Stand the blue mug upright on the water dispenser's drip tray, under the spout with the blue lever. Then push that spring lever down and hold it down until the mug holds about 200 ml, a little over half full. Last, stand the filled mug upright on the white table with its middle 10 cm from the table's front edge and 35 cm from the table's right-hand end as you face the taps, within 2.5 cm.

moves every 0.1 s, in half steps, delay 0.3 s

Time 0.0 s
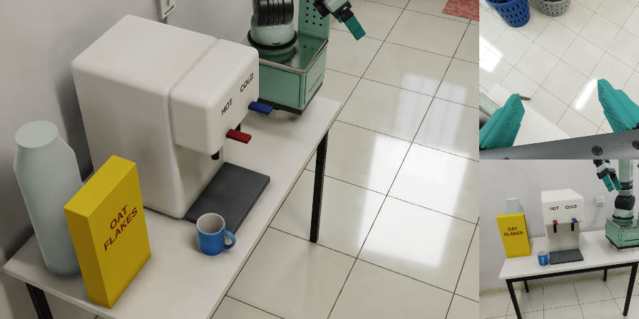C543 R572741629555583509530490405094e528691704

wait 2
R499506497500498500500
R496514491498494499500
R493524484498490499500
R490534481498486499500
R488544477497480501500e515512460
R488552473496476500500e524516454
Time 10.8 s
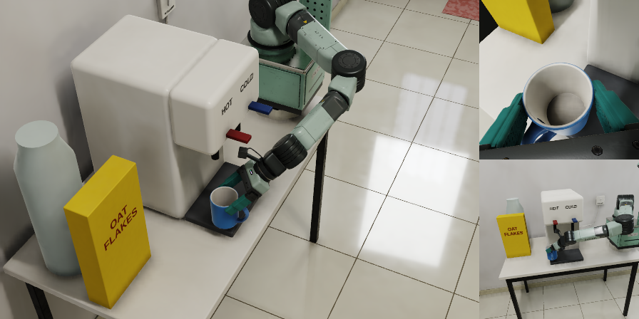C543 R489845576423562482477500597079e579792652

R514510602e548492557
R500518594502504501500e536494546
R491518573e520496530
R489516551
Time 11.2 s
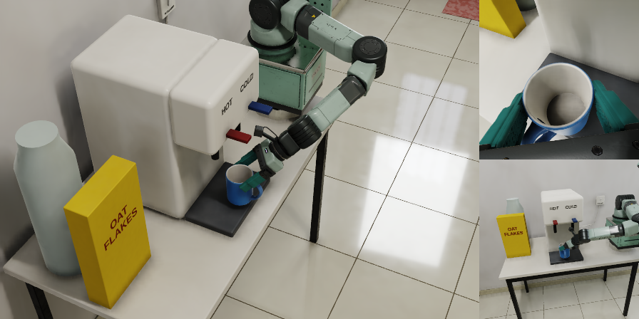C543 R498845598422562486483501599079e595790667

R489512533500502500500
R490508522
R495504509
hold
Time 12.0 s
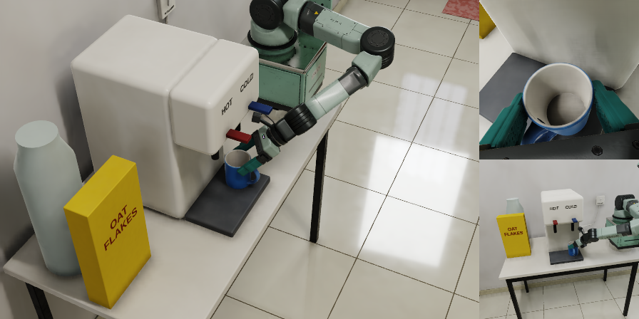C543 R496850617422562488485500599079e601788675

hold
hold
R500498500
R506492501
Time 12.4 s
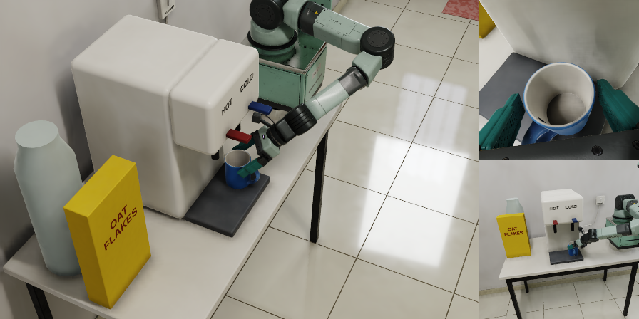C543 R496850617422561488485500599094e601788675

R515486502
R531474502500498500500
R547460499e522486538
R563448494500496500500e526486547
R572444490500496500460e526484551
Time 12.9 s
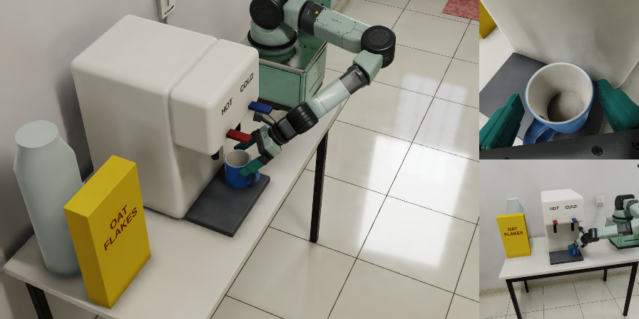C543 R497849617422561488485500599094e601787676

R580442485500494500460e523482549
R580440481500492500460e519482543
R580438481500492500500e515478538
R574436479500494500460e511474529
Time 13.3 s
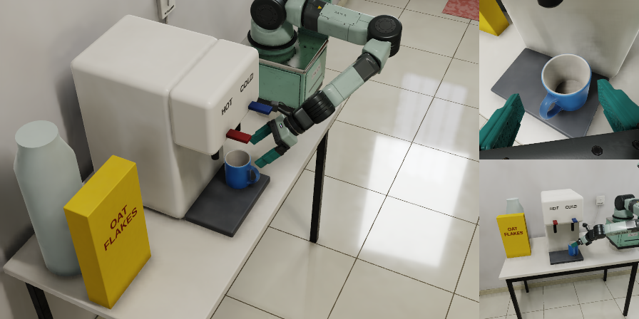C543 R509840617422562486483500598094e607783686

R565428479501494498460e506466522
R553418479501492498460e503456515
R532410484501492498463e498446508
R512404486502492497500e493436501
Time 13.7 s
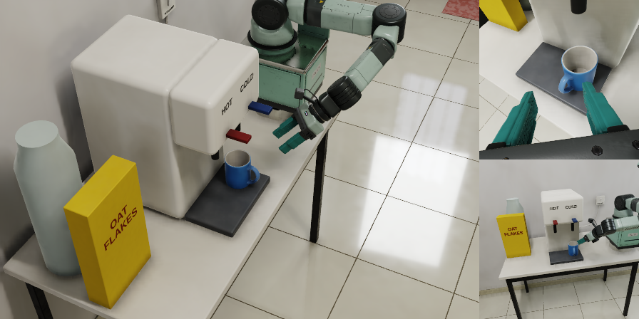C543 R528824612423561482477500597051e611778694

R488406489500494496500e488434493
R468406491500496496500e482432487
R446420495502496497500e477434480
R429438496
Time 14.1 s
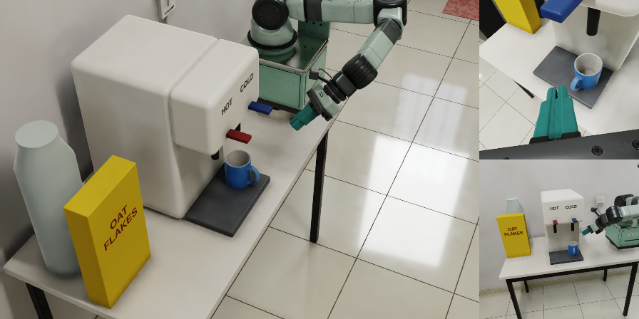C543 R536805608426563478471500596000e610767697

R426458497
R436476500
R453488501
R472494500e492490491
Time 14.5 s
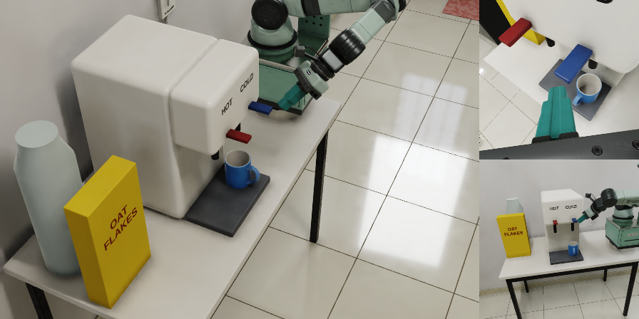C543 R527789607428566476469500595000e605752693

R487498499500498500500e498500495
R496500500e501502498
R500500500500500500500
hold
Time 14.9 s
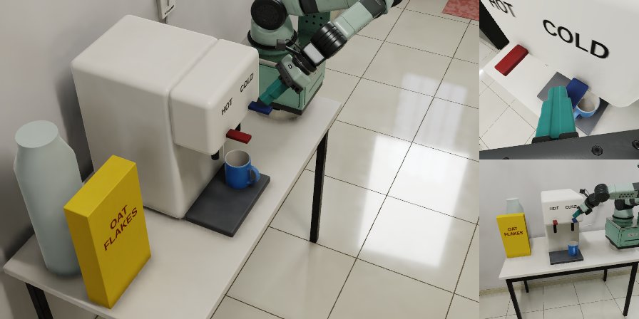C543 R515784607428566476468500595000e602747689

R500502500
R500510500
R500518500
R501528503
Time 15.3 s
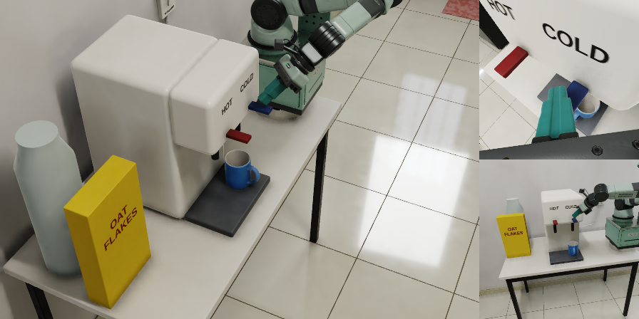C543 R514784607429566476468500595000e602747689

R501534503
R502530501
R500526500
R502516501
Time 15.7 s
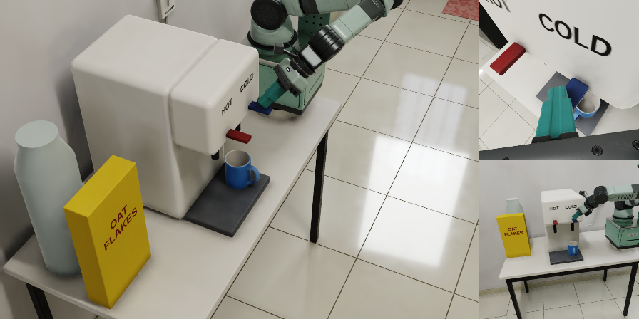C543 R514787607428566476468500595000e602748688

hold
hold
hold
hold
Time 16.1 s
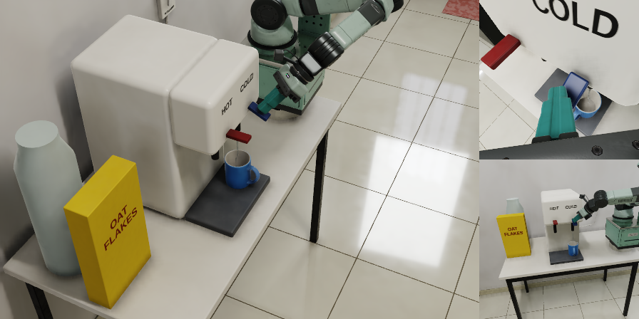C543 R513792607428565476468500595000e603750688

hold
hold
hold
hold
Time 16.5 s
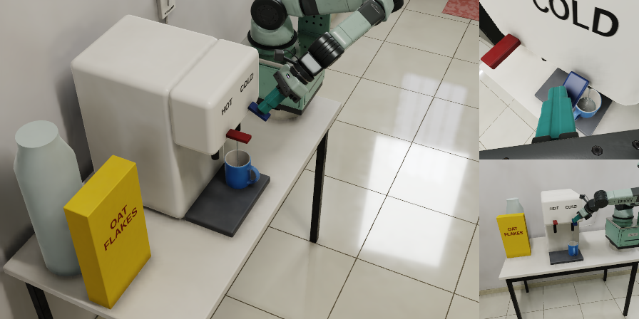C543 R513792607428565476468500595000e603750688

hold
hold
hold
hold
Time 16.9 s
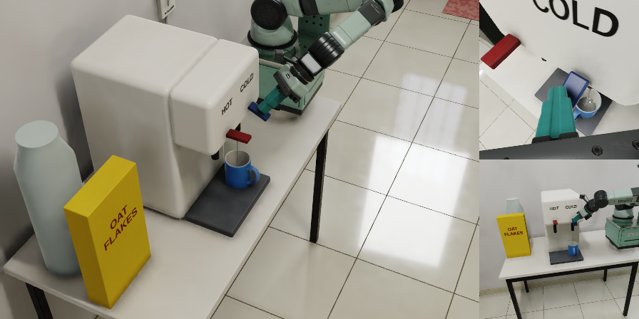C543 R513792607428565476468500595000e603750688

hold
hold
hold
hold
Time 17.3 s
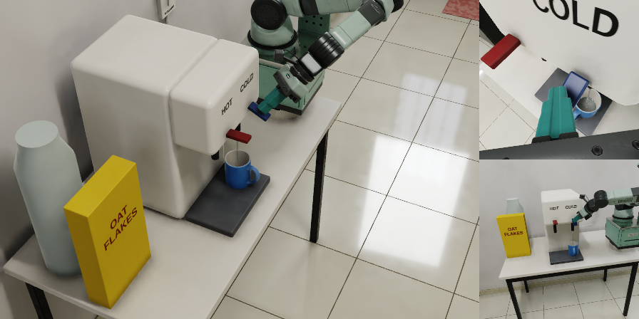C543 R513792607428565476468500595000e603750688

hold
hold
hold
hold
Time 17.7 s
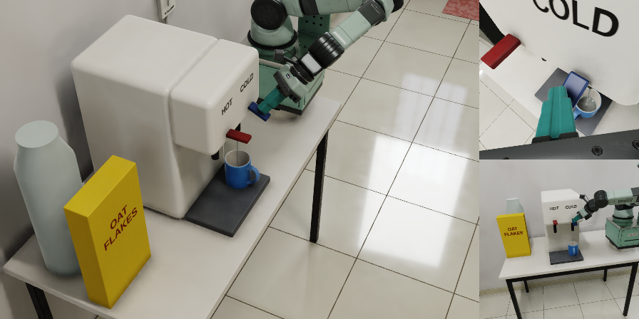C543 R513792607428565476468500595000e603750688

hold
hold
hold
hold
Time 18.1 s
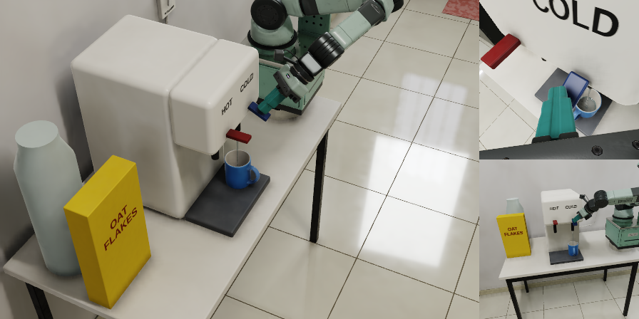C543 R513792607428565476468500595000e603750688

hold
hold
hold
hold
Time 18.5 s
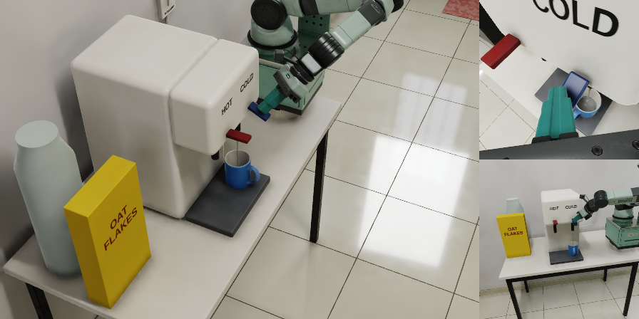C543 R513792607428565476468500595000e603750688

hold
hold
hold
hold
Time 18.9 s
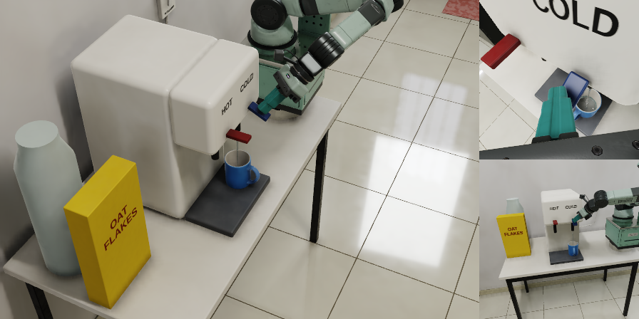C543 R513792607428565476468500595000e603750688

hold
hold
hold
hold
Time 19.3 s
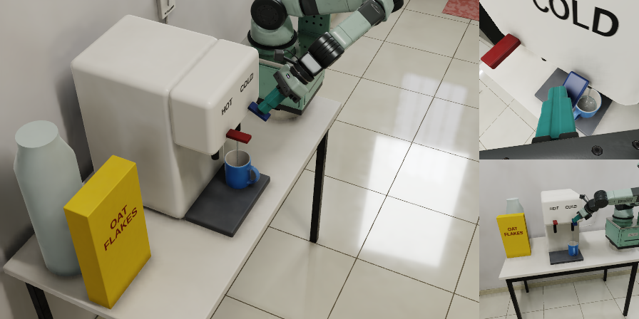C543 R513792607428565476468500595000e603750688

hold
hold
hold
hold
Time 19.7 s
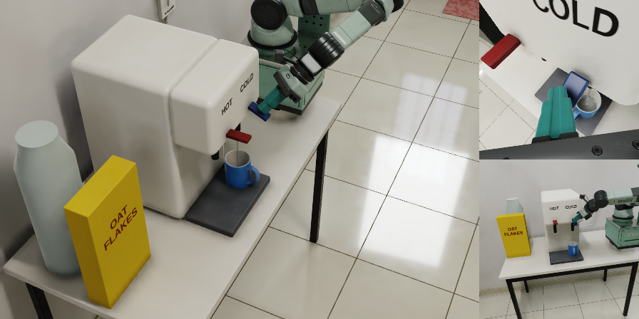C543 R513792607428565476468500595000e603750688

hold
hold
hold
hold
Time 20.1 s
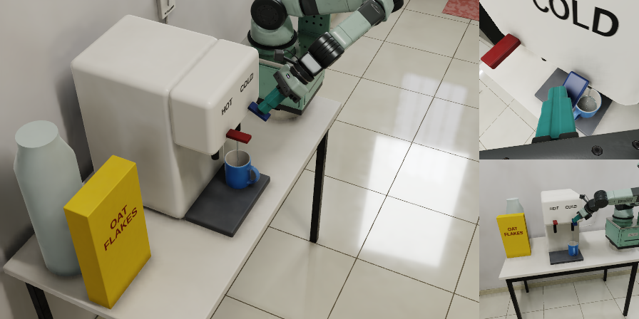C543 R513792607428565476468500595000e603750688

hold
hold
hold
hold
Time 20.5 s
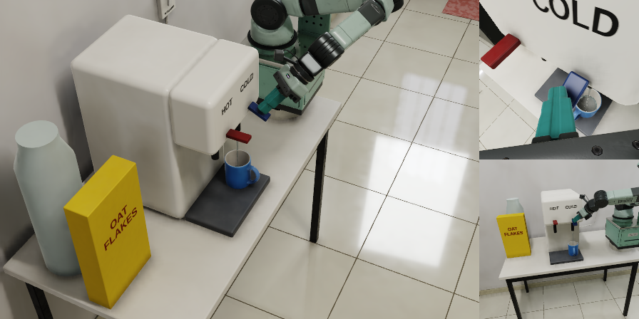C543 R513792607428565476468500595000e603750688

hold
hold
hold
hold
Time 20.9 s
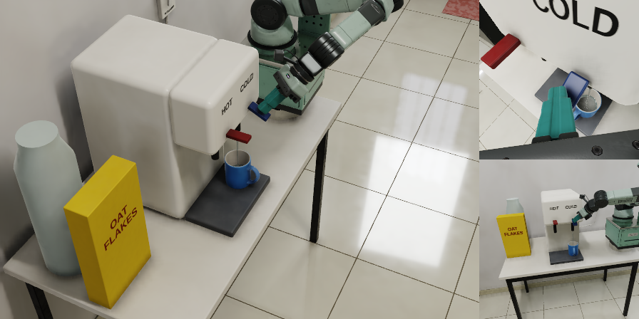C543 R514792607428565476468500595000e603750688

hold
hold
hold
hold
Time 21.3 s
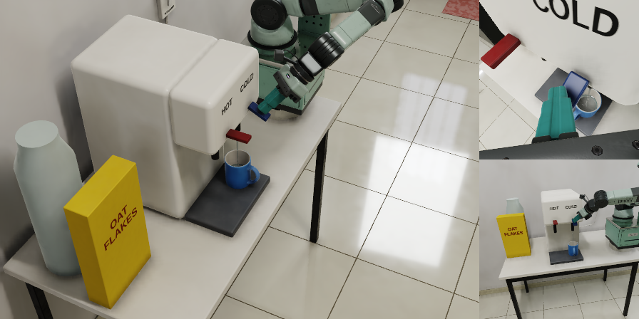C543 R514792607428565476468500595000e603750688

hold
hold
hold
hold
